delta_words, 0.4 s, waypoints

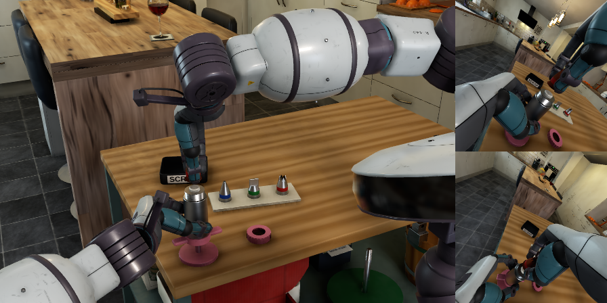R -76 451 858, 0 100 -1, -12 1 99, 18, tips 21 37 153, 30 78 155, 5 72 154. L -81 563 852, 70 47 54, 61 -1 -79, 39, tips 21 -26 153, 30 -85 155, 6 -85 154. Camera 647, -1 44 90, 100 3 0

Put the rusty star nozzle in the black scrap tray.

R left 13 up 42 away 68 cw 8 close 15t501509498i499493498m501498499 L right 0 tipaway 0 close 15t502468491i500520494m500511496
